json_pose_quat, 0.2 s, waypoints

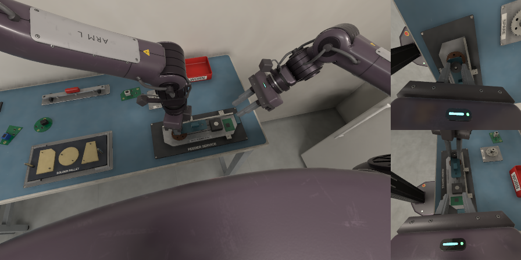R 410 -232 121, 1 69 -72, 100 -2 0, 32. L 417 -32 68, 0 0 -100, 93 -37 0, 27. Base. Head -14 62. Camera 119 -20 613, 45 -11 -89, -24 -97 0
{"right": {"position": [0.410, -0.232, 0.121], "rotation": [0.260, -0.662, -0.652, -0.265], "gripper": 0.032}, "left": {"position": [0.417, -0.032, 0.068], "rotation": [0.002, -0.829, -0.560, -0.001], "gripper": 0.027}, "base": [0.000, 0.000, 0.000], "head": [-0.238, 1.089]}

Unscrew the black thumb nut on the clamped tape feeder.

{"right": {"rotation": [0.259, -0.662, -0.652, -0.265]}, "left": {"position": [0.417, -0.031, 0.068], "rotation": [-0.001, -0.680, -0.733, -0.003], "gripper": 0.000}}
